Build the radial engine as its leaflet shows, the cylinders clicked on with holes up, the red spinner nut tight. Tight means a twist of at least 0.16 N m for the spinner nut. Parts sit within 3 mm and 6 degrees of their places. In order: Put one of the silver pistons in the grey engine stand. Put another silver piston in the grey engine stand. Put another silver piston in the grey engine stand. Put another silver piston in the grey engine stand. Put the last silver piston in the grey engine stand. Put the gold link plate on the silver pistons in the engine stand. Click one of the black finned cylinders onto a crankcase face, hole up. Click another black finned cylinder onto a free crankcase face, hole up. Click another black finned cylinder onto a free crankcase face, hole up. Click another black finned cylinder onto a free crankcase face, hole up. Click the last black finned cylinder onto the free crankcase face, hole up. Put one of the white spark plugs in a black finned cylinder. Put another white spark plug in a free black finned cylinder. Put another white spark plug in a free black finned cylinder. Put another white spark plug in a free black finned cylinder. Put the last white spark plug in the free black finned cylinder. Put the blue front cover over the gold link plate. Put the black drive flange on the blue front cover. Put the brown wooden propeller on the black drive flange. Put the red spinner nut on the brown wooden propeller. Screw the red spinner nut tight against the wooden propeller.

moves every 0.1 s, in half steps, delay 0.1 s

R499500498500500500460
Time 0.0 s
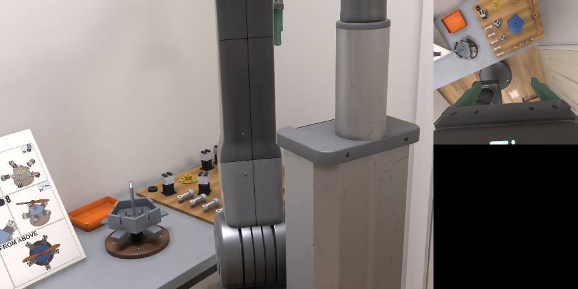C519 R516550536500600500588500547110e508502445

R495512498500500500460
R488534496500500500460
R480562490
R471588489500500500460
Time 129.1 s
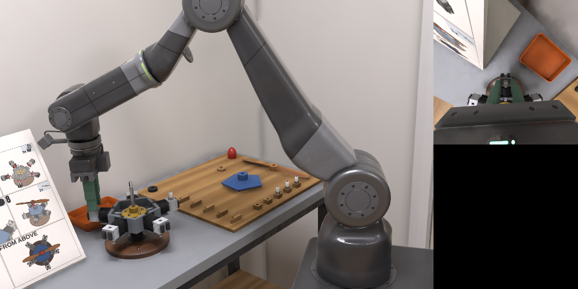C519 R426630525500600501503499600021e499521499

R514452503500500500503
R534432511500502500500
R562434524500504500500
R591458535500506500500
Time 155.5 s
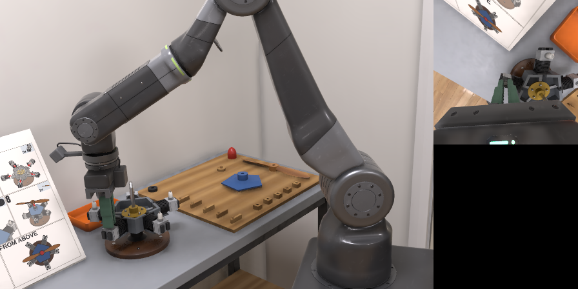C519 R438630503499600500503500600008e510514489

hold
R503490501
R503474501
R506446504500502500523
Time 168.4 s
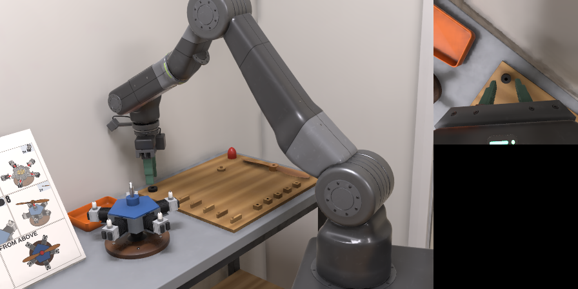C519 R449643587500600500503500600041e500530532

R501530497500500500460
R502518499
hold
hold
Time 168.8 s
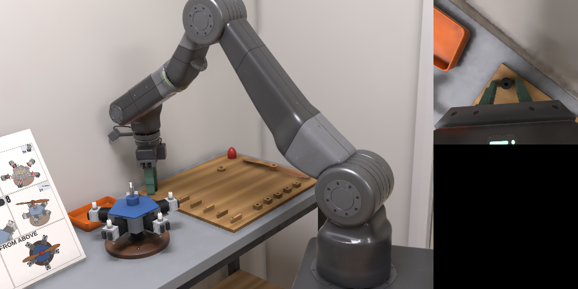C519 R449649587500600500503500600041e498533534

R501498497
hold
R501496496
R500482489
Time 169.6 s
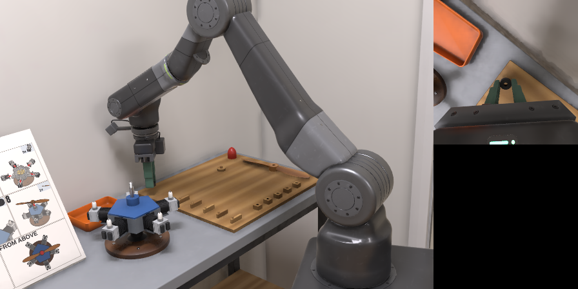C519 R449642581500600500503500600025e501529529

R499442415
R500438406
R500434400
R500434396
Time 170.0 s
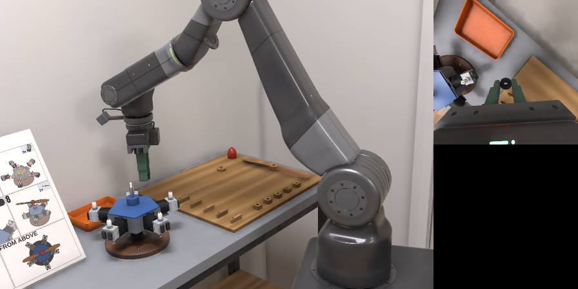C519 R449629562500600500503500600025e508519517

R499434396
R499438398
R500442400
R499452403
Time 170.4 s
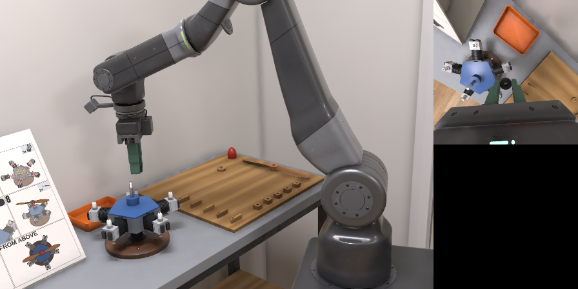C519 R448617543500600500503500600025e518512504

R500466411
R501492432
R501514457
R501516480
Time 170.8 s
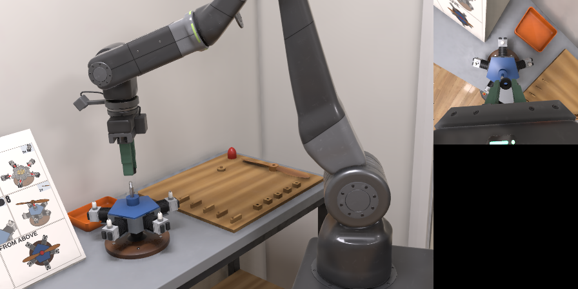C519 R448611524500600500503500600025e525508496

hold
hold
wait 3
R501500502
hold
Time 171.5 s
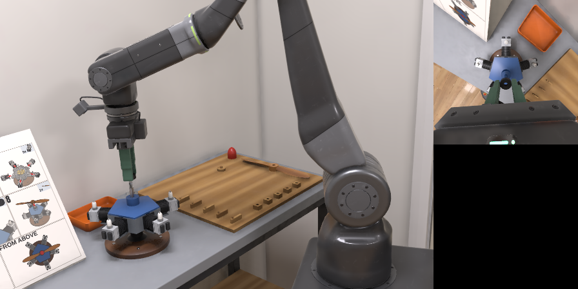C519 R448612522500600500503500600025e524508495

hold
hold
R504504499501500502500
R504508499501500504500
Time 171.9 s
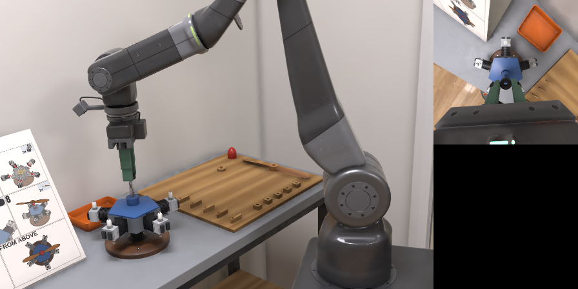C519 R448613523500600500503500600025e524509496

R502512499
R503514501
R503522501
R502528499
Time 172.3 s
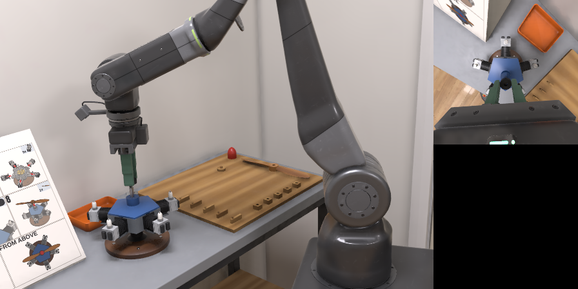C519 R448616523499600500503500600025e523509496

R502528499
R502524499
R502520499
R502516499
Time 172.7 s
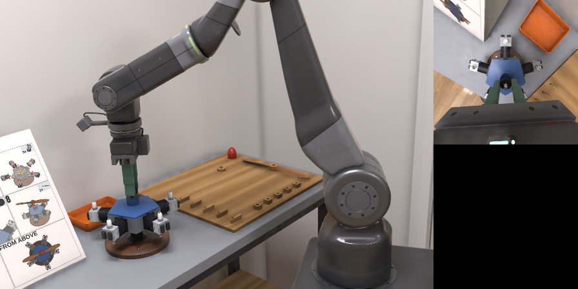C519 R448622523499600500503500600025e520510496

R502508499
R503502501
hold
hold
R502500499500500500515
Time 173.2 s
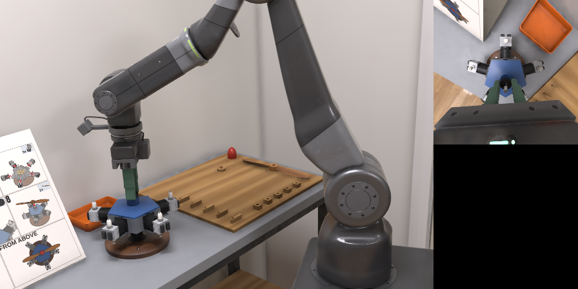C519 R448623523498600500503500600025e519510496

R502500499500500500512
hold
hold
R502492499
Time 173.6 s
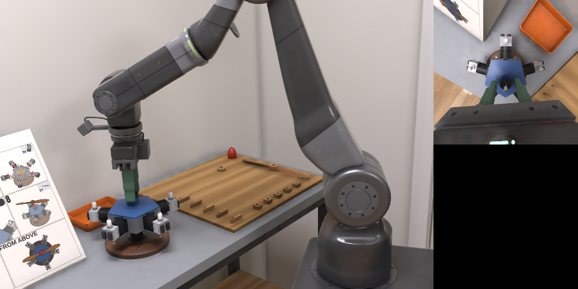C519 R448623523499600500503500600037e519510496

R502462499
R505428502500500500507
R520414520500504500500
R541420543500510500500
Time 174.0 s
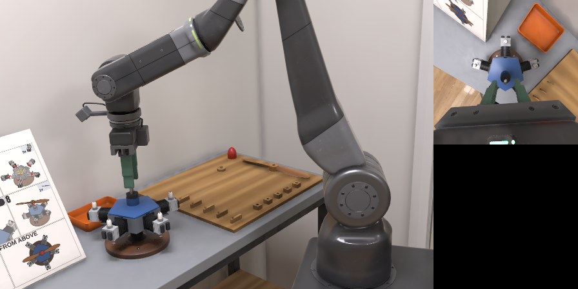C519 R449613523499600500503500600037e523509496

R562452567500516500500
R576488581500518500500
R583516587499520498500
R583528587499520498500
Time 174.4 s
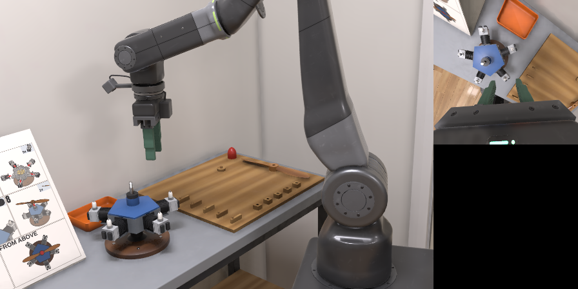C519 R462606538498600500515500599044e535505498

R583536589500520500500
R583538589502520499500
R583538587502520499500
R583538587501520497500
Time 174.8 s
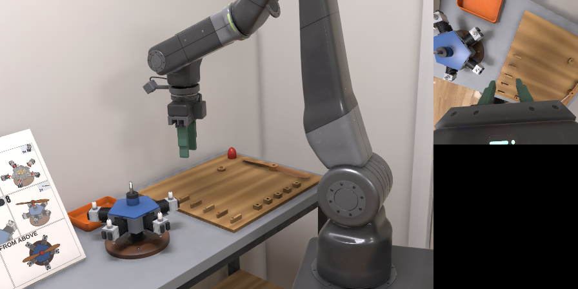C519 R477612554498600499528501596044e538505503

R583538589501520497500
R583538589502520499500
R583538587502520499500
R583538587501520497500
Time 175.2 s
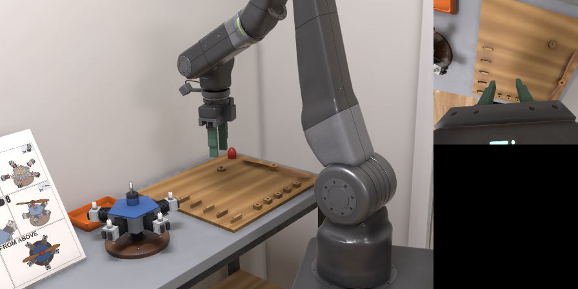C519 R497621575499600500544501590044e538507511

R583538587501520497500
R583538587501520497500
R580538586502520499500
R579540582502520499500
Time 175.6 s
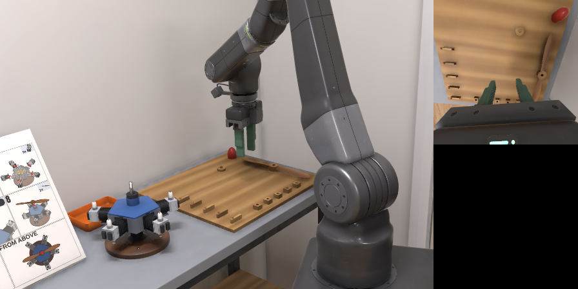C519 R514629594500600499556501583044e537510525

R575540577502518499500
R568540571501516497500
R551538554501512497500
R533534533502508499500
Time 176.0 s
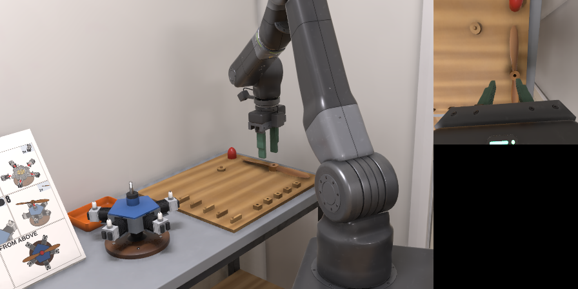C519 R528636608500600499566501576044e539516540

R516520514
hold
hold
hold
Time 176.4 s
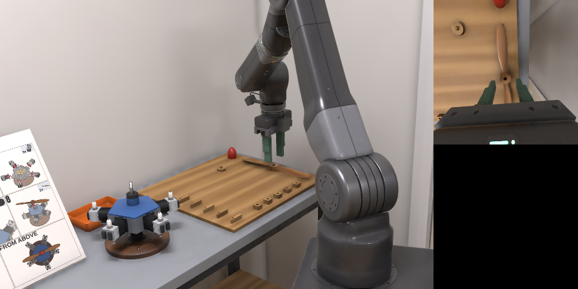C519 R532641613500600500568500573044e540519545

hold
hold
R499498498
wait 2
R497514499
R497530499
R497536499
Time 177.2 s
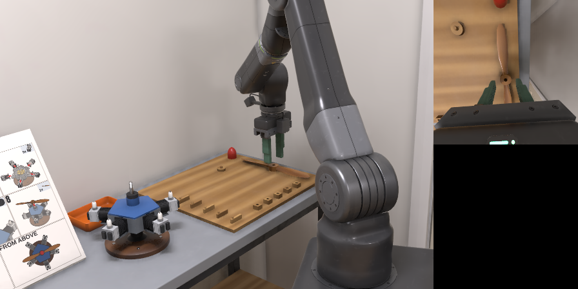C519 R532643613500600500568500573044e540520546

R499530498500500500460
R499518498500500500460
R499506498500500500460
hold
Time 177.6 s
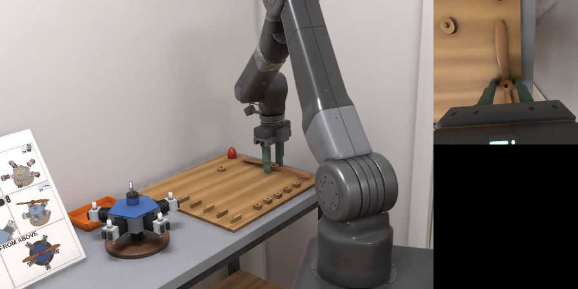C519 R532649613500600500568500573040e538522549

R501498497500500500470
hold
R499496498
R492484490500496500500
R482470479500490500500
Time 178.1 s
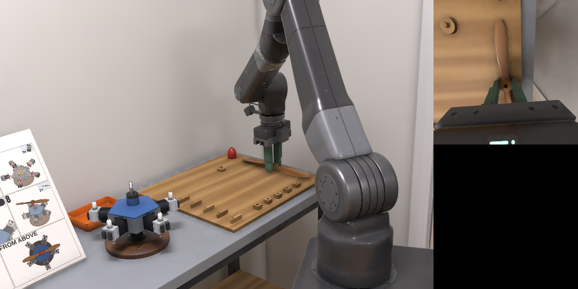C519 R532649613500600500568500573027e538522549

R467464461502482499500
R453462447500474500500
R440462434500468500500
R435462426498464501500
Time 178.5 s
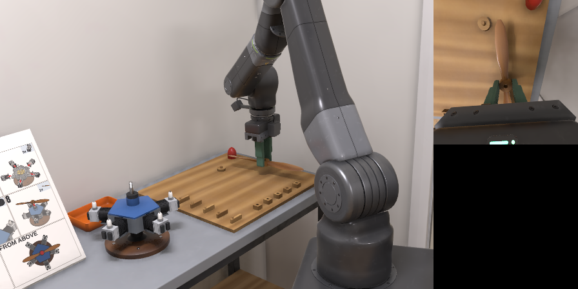C519 R523641604500600500556500583027e537518541

R428462420498462501500
R424460415501460502500
R421460412501458502500
R421460412498456501500
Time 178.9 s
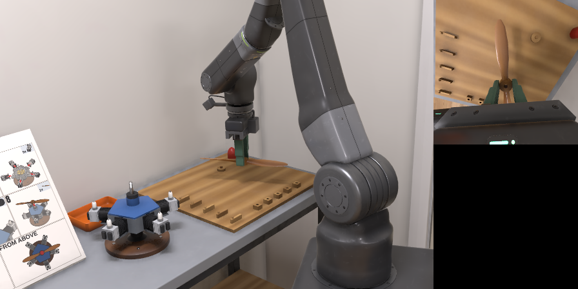C519 R508633587500600501530499595027e534511526

R419460412498456501500
R419460412498456501500
R419460410498458501500
R419460412498458501500
